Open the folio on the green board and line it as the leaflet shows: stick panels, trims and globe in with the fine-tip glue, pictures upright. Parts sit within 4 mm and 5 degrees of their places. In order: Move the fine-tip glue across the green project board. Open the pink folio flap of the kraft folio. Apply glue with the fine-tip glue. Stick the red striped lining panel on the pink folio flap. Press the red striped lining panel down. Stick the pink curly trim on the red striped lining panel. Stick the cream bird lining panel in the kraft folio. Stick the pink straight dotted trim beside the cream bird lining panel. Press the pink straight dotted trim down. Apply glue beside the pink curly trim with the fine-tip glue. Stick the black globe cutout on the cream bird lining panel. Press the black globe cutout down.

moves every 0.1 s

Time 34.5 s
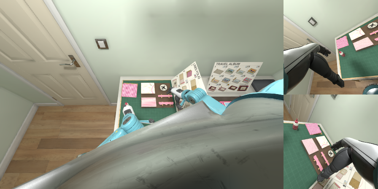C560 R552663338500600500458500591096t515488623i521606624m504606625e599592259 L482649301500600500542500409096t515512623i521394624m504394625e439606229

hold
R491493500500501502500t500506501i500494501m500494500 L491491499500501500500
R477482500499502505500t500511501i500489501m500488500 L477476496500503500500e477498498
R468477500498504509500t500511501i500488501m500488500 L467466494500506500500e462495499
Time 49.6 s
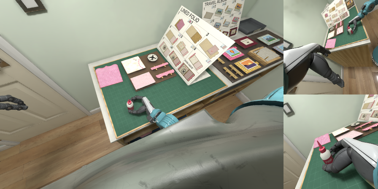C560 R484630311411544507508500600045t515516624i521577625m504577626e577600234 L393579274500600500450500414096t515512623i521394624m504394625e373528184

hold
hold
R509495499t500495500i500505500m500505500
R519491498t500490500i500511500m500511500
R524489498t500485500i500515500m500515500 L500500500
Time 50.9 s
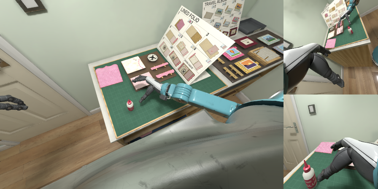C560 R492615329425565488466477591096t515488623i521605625m504606626e603586282 L392579274500600500450500414096t515512623i521394624m504394625e373528184

R485480541514480487500e490463573
R483479544514480487500e481468561
R481478545514480487500e472475551
R480476546514480486500e465479545
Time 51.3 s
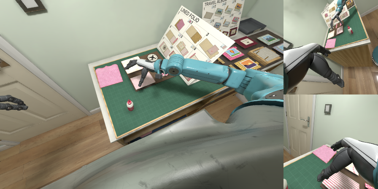C560 R486608347444581484436470571096t515488623i521605624m504606626e595572309 L393579274500600500450500414096t515512623i521394624m504394625e373529184

R478475545514479486500e459482540
R477475543514478487500
R477476542515478487500
R479477540515478486500
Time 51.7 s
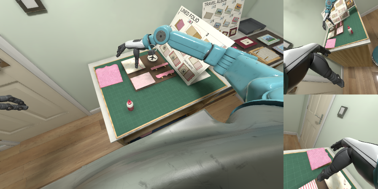C560 R477598366466593488413473541096t515488623i521605624m504606626e576565325 L392579275500600500450500414096t515512623i521394624m504394625e373529184

R481478539515478486500
R483479535514481488500
R486482531511486491500
R492488520507492494500
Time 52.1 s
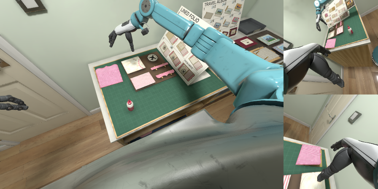C560 R471590381484599499402484511096t515488623i521605624m504606626e553554333 L392579275500600500450500414096t515512623i521394624m504394625e373529184

R497495509
hold
R501500501
hold
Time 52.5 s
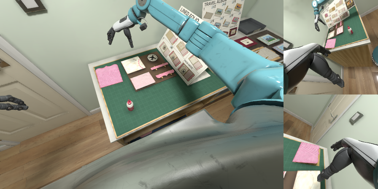C560 R470588383486599501401486508096t515488623i521605624m504606626e550552333 L392579275500600500450500414096t515512623i521394624m504394625e373529184

R500503500 L500503500
R500509500e499514500 L500508500e500505501
R500516500499500500500e498526501 L500515501e500509501
R500523501e498534502 L500521501e500511502
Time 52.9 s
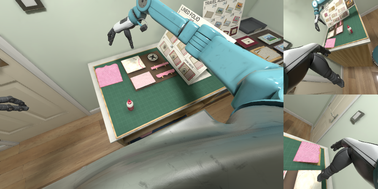C560 R470589382486599501401486508096t515488623i521605624m504606626e550554333 L393579274500600500450500414096t515512623i521394624m504394625e373528184

R499526501e499535502 L500526501e500512502
R500529500e499536501 L500528500e500513503
R500525500e500532502 L500525500e500512503
R500523500e500530503 L500523500499500500500e500512503
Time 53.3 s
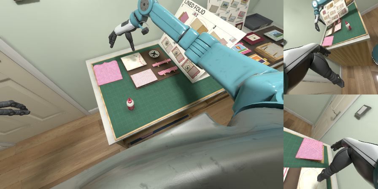C560 R472591379486599500401486508096t515488623i521605624m504606626e551559330 L394581271500600500450500414096t515512623i521394624m504394625e375523181

R500521500e501528503 L500521500e500512502
R500521500e501527503 L500520500e501512502
R500520500e501526504 L500520500e501512501
R500520500e501527504 L500521500e501513501
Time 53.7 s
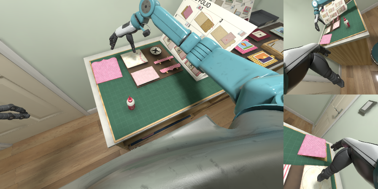C560 R473591376486599501401486508096t515488623i521605624m504606626e553562328 L396581268500600499450499414096t515512623i521394624m504394625e376519179

R500520500e501527504 L500520500e501513501
R500520500e501527504 L500519500e501513501
R500519500e501527504 L500519500e501514501
R500519500e501528504 L500520499e502514500
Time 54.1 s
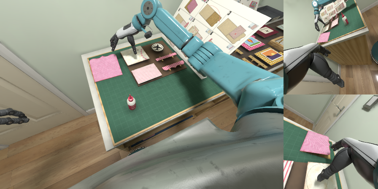C560 R475590372486599500401486508096t515488623i521605624m504606626e555565326 L397580264500600499450499414096t515512623i521394624m504394625e378516176

R500516500e501528505 L500518499e503514499
R501511500e500524505 L500512500501500500500e503513498
Re499514502 L501505500e502509498
R500500499
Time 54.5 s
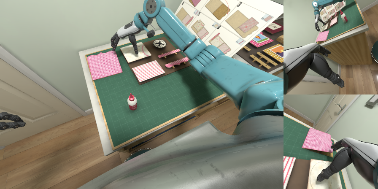C560 R477587369486599500401486508096t515488623i521605624m504606626e557566324 L399578260500600500450500414096t515512623i521394624m504394625e381513171

R499500499501500500500
hold
R500502500
R500501500
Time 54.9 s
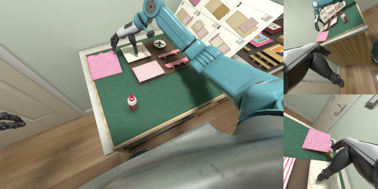C560 R477587369486599501401486508096t515488623i521605624m504606626e557567324 L399578260500600500450500414096t515512623i521394624m504394625e381513171

R496497510 L505501512500498500500
R490493523 L512502529500496500500
R486494530499500500500 L516503540500493500500
R488501526 L516502542500490500500e482586545
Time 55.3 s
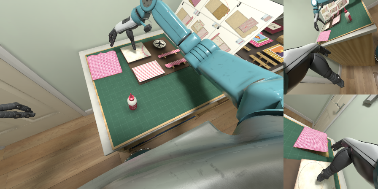C560 R473585377486599500401486508096t515488623i521605624m504606626e549561327 L403579270500600499454500411096t515512623i521394624m504394625e374529180

R491507521 L516501543500487500500
R495506513 L519500547500487500500
R498503506 L521501550501487500500
L522500551501488501500
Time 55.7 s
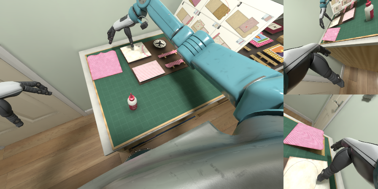C560 R471587382486599500401486508096t515488623i521605624m504606626e542556328 L411579290501600500472500404096t515512623i521394624m504394625e374556206

L522501551500488501500
L521502551500488501500
L521502551501488500500
L521502550501488500500
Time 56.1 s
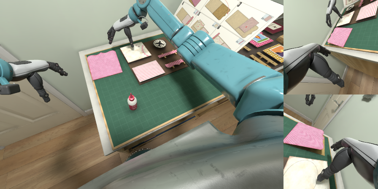C560 R471587382486599501401486508096t515488623i521605624m504606626e543556328 L419579311501600499490499401096t515512623i521394624m504394625e382563233

L521503550501488501500
L521504551501489501500
L521504551500488501500
L521505551501488500500
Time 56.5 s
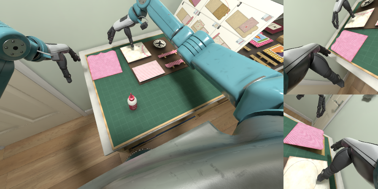C560 R471587382486599501401486508096t515488623i521605624m504606626e543556328 L428580333501600499508499400096t515512623i521394624m504394625e394563253

L520506551501487500500
L520508550501486501500
L520508549501486501500
L518509545501489501500
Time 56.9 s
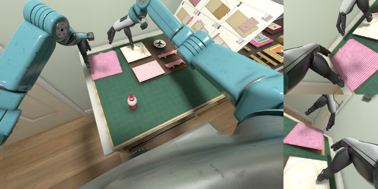C560 R471587382486599501401486508096t515488623i521605624m504606626e542556328 L437583354501600499528499404096t515512623i521394624m504394625e412558269

L514510538501492501500
L507507523501495501500
hold
L498501501
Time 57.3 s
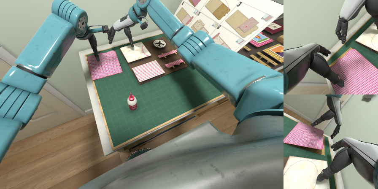C560 R471587382486599501401486508096t515488623i521605624m504606626e542556328 L441585364500600499536499407096t515512623i521394624m504394625e423553276

L499501500
R500500500
hold
Lt503498501i500498499
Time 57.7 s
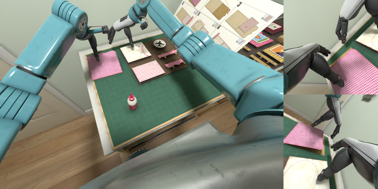C560 R471587382486599500401486508096t515488623i521605624m504606626e543556328 L441585365500600499536500407096t515512623i521394624m504394625e423554276

Lt530479502i501490496m500493499
Lt555449491i503474485m500482496
Lt556421471i505467477m500468489
Lt522410454i505472477m500463480
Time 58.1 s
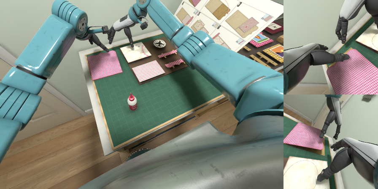C560 R471587382486599501401486508096t515488623i521605624m504606626e543556328 L441586365500600499536500407070t578453608i525368609m504368619e423554276

Lt490430460m500476485
Lm500489491
Lt487487494i500499498m500495495
Lt494496498i499514508m500505504
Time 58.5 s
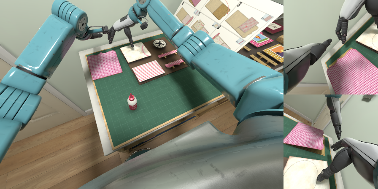C560 R471587382486599501401486508096t515488623i521605624m504606626e543556328 L441586365500600499536500407029t561400577i526362603m504350605e423554276

Lt501501501i497537512m501529514
Lt504504503i497549505m501551511
Lt504505503i498542494m501554499
Lt504504502m500536493
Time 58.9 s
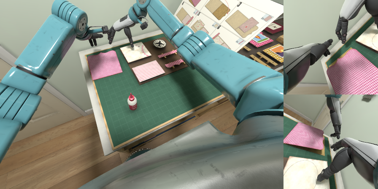C560 R471587382486599501401486508096t515488623i521605624m504606626e543556328 L441586365500600499536500407000t564403579i523414608m505406615e423554276

Lt501502501i500509495
Li500503498m500506498
Lm500502499
Rt504502501i500502499
Rt528518502i501510496m500508499
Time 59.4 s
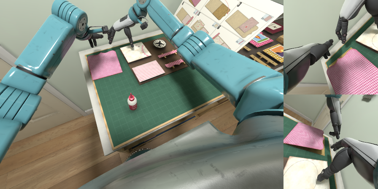C560 R471587382486599501401486508096t516488623i521606624m504606626e543556328 L441586365500600499536500407000t565404580i523420605m505416611e423554276

Rt554549492i503526485m501520496
Rt556577472i505534477m501534487
Rt525590455i504528478m501534482
Rt491572459i503516485
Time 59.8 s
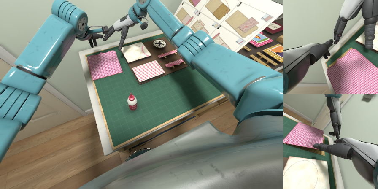C560 R471587382486599500401486508062t581560600i526637605m504639615e543556328 L441586365500600499536500407000t564404580i523420605m505416611e423554276

Rm500511491
Ri501501498m500505495 L500501500
Rt494500504i502495505m500484511
Rt491492511i501486511m500426518
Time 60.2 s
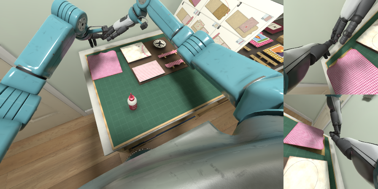C560 R471587382487599500401487508027t560600577i526638604m505647608e542556328 L441585365500600500536500407000t564404580i523420605m505416611e422554275

Rt485485516i503481514m501394483
Rt477483513i503482512m501414446
Rt480488507i502488506m501461445
Rt488493503m500494472
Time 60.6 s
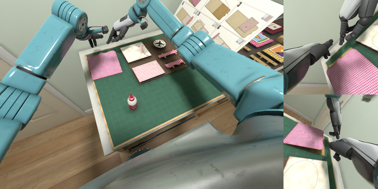C560 R471587382486599501401486508000t537584594i529613621m506540575e542556328 L441586365500600499536500407000t564404580i523420605m505416611e423554276

Rt495497498i500498500m500500493
Rt499497500i500500499m500501494
R500504500t500498499i500501499 L500507500
R500512500t500498501i500502499 L499520501
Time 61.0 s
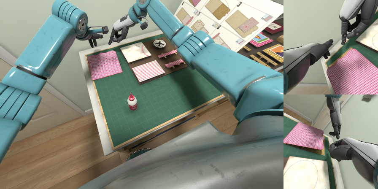C560 R471587382486599501401486508000t533580594i528607624m505540565e542557328 L441586365500600500536500407000t564404580i523420605m505416611e423554275

R499519500 L498528501
R499522501 L499526501
R499521501 L500521500
R499521500 L501519500e500506497
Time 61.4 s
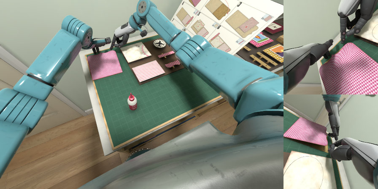C560 R470596383486599500401486508000t533579594i528607624m505541564e541559326 L440597365500600499536499407000t564404580i523420605m505416611e424559274

R499519500 L500515500e499504498
R500513500 L499508500e499502498
R500508500
R501507500i501503498
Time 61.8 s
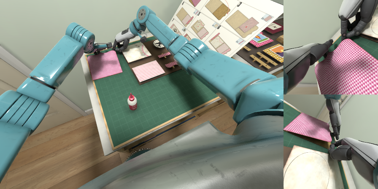C560 R470602383486599501401486508000t533579594i528607624m505541564e541561325 L440601365500600500536500407000t564404580i523420605m505416611e424560274

R500508500i501503498
Ri501503498
Ri501503497
hold
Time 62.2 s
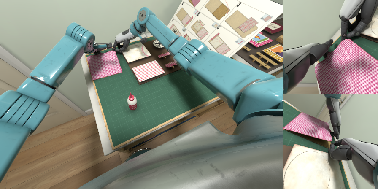C560 R470602383485599501402485508000t533579594i529610623m505541564e540562325 L440601365500600500536500407000t564404580i523420605m505416611e424560274

Ri500502497
Ri500501497 L501500497
Ri500499498 L503499491
Ri500496499 L505499486
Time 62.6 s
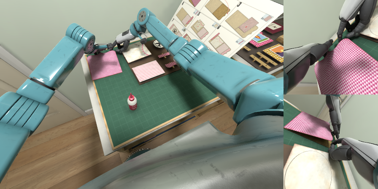C560 R470603383485599500401485508000t533579594i529612618m505541564e540562325 L441601363500600500536500407000t564404580i523420605m505416611e422561273

Ri500498499 L506498484
Ri500498500 L506494485
Ri500499501 L504482489501501500500
R501501500i500498502 L503474490502502500500
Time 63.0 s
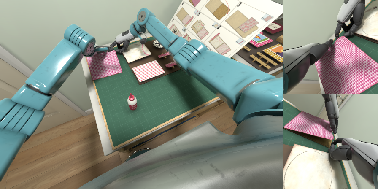C560 R470603383486599500401486508000t533579594i529611617m505541564e540562325 L443597357500600501535501406000t564404580i523419605m505416611e418564270

Ri499498503 L502475490504504501500
Rt500499500 L503478488505506502500
Ri499497503 L503479486506507502500
L504480483506507502500
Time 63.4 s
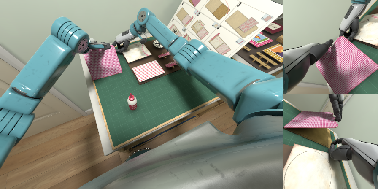C560 R470603383485599500401485508000t533578594i529612619m505541564e540562325 L445587352498600509528509404000t564404580i523420605m505416611e413564267

L505483479507508502500
Ri500496502 L506485476507508501500e480504485
Ri500496502 L506488474507508501500
L507490472507508501500
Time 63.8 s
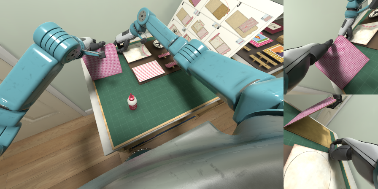C560 R470603383485599501401485508000t533578594i529611621m505541564e540562325 L447580343497598520516520403000t564404580i523420605m505416611e405566261

Ri500496502 L508493472508509501500
L507494472508509501500
Ri499495502 L508497471508508500500
L508500471507507500500
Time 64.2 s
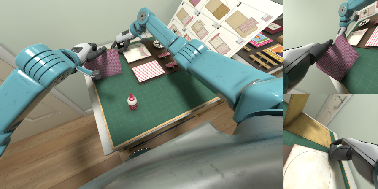C560 R470603383485599501401485508000t533578594i529610621m505541564e540562325 L450577331499595532504532405000t564404580i523420605m505416611e398570252

L509503471505506500500
L509506472503504500500e492507484
L510509472e496507487
L510513474
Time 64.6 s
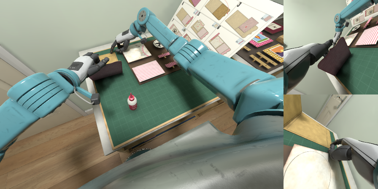C560 R470603383485599501401485508000t533578594i529610621m505541564e540562325 L455579319501593538498538407000t564404580i523420605m505416611e395574245

Ri500495502 L509518478
L507522482
L505525487
L503526492
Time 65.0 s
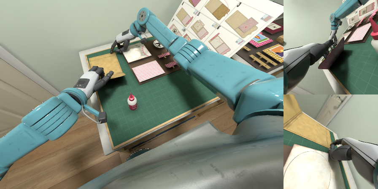C560 R470603383485599501401485508000t533578594i529610621m505541564e540562325 L458588311501593538498538407000t564404580i523420605m505416611e396580239

L501526497
L499525502
L498523506e499503492
L497520507
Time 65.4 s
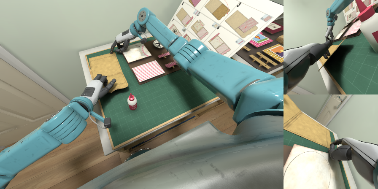C560 R470603383485599501401485508000t533578594i529610621m505541564e540562325 L458599311501593537498537407000t564404580i523420605m505416611e396583233

L497515507
L498512505
Ri499495502 L499509503
L499507502
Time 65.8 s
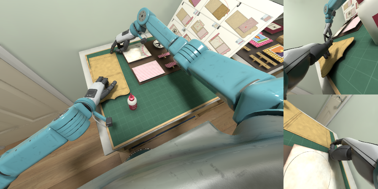C560 R470603383485599501401485508000t533578594i529610621m505541564e540562325 L457604313501593537498537407000t564404580i523420605m505416611e396584232

L499505502
hold
Ri499496501 L500501501
R501501500 L500497501
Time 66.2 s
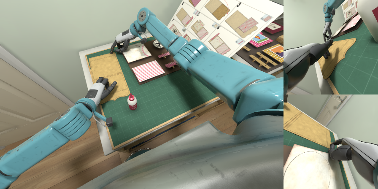C560 R470603383485599501401485508000t533578594i529610622m505541564e540562325 L457605313501593537498537407000t564404580i523420605m505416611e396585231

R501494500 L500491500
R501484500 L493481498499501500500
R500472500i500499501 L480472495498502501500
R499466500i501503499 L468468491497504501500e468468491
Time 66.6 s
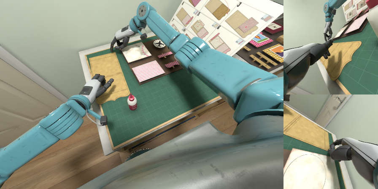C560 R470596383486599501401486508000t533578594i528606623m505541564e541560326 L453598312501593536497536407000t564404580i523420605m505416611e393581232

R499464500 L464468486495507501500
R500471500 L463470481494508501500
R500485500 L463473478494508502500
R500496500i500501500 L464475476493508502500
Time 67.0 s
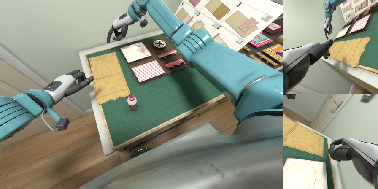C560 R470585383486599501401486508000t533578594i529609622m505541564e541555328 L437585304502596529486529405000t564404580i523420605m505416611e378564221

L464477474493508501500
L465478472494508501500
L466479471494508502500
L466480470493508502500
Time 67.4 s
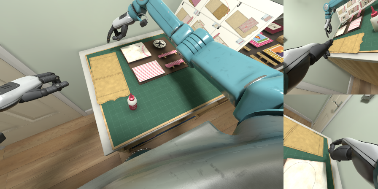C560 R470585383486599500401486508000t533578594i529610622m505541564e541555328 L423576292502598520474520406000t564404580i523420605m505416611e371547203

L466480469493508501500
L467480468494508501500
L468481467494508501500
L468481466493508502500
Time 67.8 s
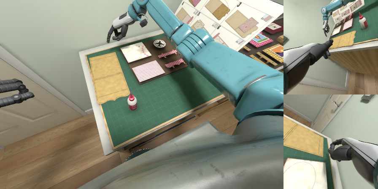C560 R470585383486599500401486508000t533578594i529610622m505541564e541555328 L409567278502599512462512408000t564404580i523420605m505416611e373533184

L469480466492508502500
L471480465493508501500
L473479464494508501500
L479482470495506501500e509493483
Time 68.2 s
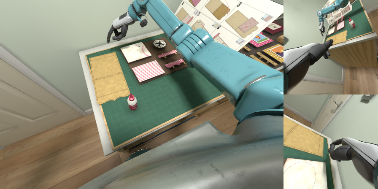C560 R470585383486599500401486508000t533578594i529610622m505541564e541555328 L397558263501600503452503412000t564404580i523420605m505416611e379524172

L489491484e504498494
L496499496e500501500
hold
hold
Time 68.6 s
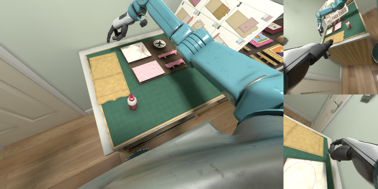C560 R470585383486599500401486508000t533578594i529610622m505541564e541555328 L394556259500600501450501414000t564404580i523420605m505416611e380524170

hold
hold
hold
Rt501494508i499503498m500500504
Rt500469526i497509494m500506525
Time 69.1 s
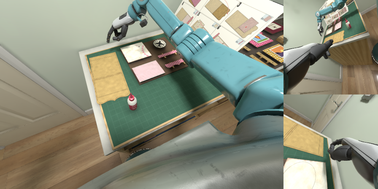C560 R470585383486599501401486508000t533575599i528611621m505540566e541555328 L394556259500600500450500414000t564404580i523420605m505416611e379524170

Rt492424530i494515489m499534547
Rt485404511i494516488m499578542
Rt487421493i495512491m499579522
Rt491451482
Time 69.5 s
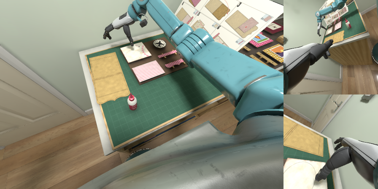C560 R470585383486599500401486508096t520479618i522629608m504615615e541555328 L394556259500600500450500414000t564404580i523420605m505416611e379524170

Rt496477486i499502498m500523494
Rt498490492m500510495
Rt498496496
Rt502499497 Li500499501
